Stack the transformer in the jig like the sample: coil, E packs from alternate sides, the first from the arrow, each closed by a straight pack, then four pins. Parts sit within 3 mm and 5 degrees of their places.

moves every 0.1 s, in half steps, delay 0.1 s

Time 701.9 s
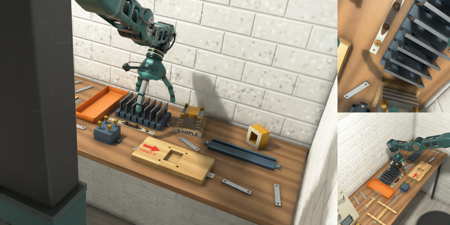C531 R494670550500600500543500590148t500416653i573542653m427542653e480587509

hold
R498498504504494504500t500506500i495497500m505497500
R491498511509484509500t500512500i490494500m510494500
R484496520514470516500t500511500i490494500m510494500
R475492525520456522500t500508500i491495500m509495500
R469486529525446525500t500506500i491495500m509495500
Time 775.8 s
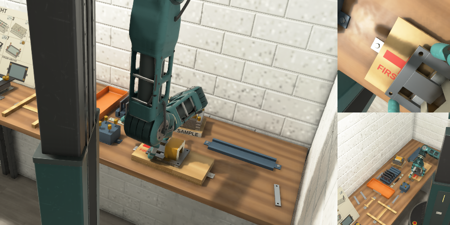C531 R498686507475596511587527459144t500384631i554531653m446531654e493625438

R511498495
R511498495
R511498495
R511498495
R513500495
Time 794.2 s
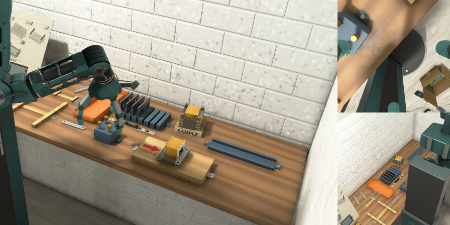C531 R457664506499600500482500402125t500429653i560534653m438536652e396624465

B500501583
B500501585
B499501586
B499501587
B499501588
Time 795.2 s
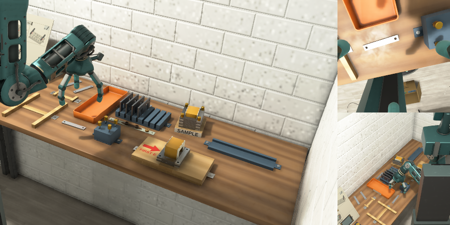C531 R428664540499600500542500409125t500429653i560534653m438536652e401624470

B499502571
B499502565
R500500500 B499502559
B499502553
B499502547
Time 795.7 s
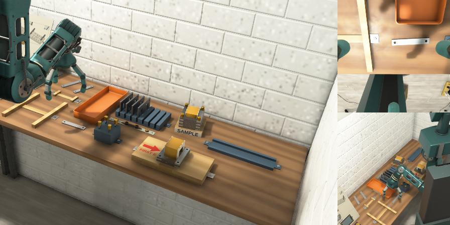C531 R412664547499600500562500422125t500429653i560534653m438536652e403624473

B499502540
B499502532
B499502524
R502500500 B498502516
B498502508
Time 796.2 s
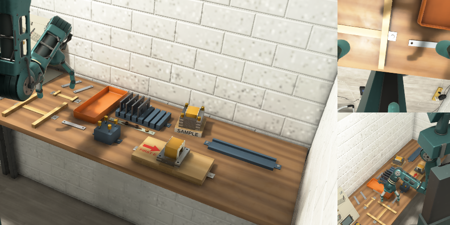C531 R405664549499600499570500429125t500429653i560534653m438536652e403624475

hold
hold
hold
R512494501500488500500 B500500500
R524486503502474502500
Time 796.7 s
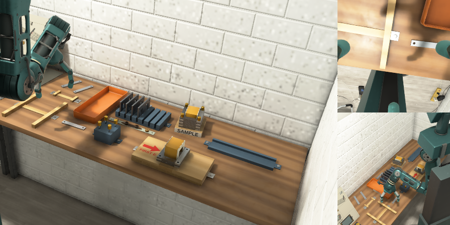C531 R404664549499600499571500430125t500429653i560534653m438536652e403624476

R542486507504456504500
R555492508506444503500
R570496508525446495500
R578498507544454489500
R580502503551460475500
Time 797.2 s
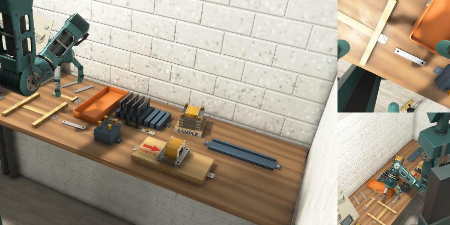C531 R418662551498599512593506465125t500429653i560534653m438536652e403625483

R578504505549462461500
R570506506536458450500
R561506509522456444500
R549506508511452441500
R544504507503450440500
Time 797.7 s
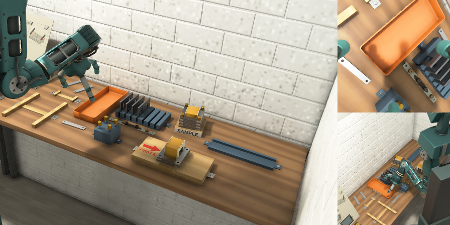C531 R437663554521586546597476501125t500429653i560534653m438536652e398624479

R538504506496448443500
R536504504490448445500
R534504504486446446500
R532504506481444450500
R532504506477444453500
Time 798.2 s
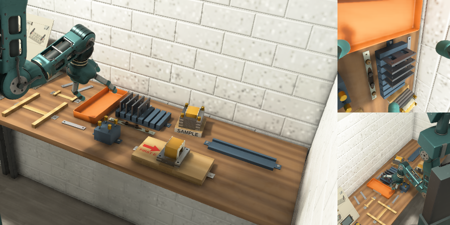C531 R448664555537574557557434549125t500429653i560534653m438536652e399624479

R532504506473444455500
R534502504466444458500
R534502504460444463500
R536502506455446471500
R537504508451448474500
